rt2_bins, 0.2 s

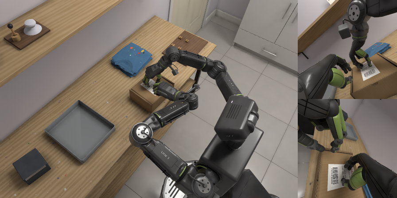R 548 -151 909, 1 0 -100, 59 81 1, 33, tips 15 23 125, 24 70 125, 6 70 125, -10 40 66, -21 39 59. L 466 -93 965, 56 -3 -83, -83 0 -56, 14, tips 15 -33 124, 24 -61 125, 6 -61 125, -10 -40 66, -22 -39 59. Base. Camera 57 583 2015, 33 -47 -82, -80 -60 3

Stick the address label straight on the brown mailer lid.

0 127 128 119 128 128 128 170 128 128 128 128 128 128 128 128 128 128 128 128 128 128 128 128 128 128 128 128 128 219 128 128 128 128 128 128 128 128 128 128 128 128 128 128 128 128 128 128
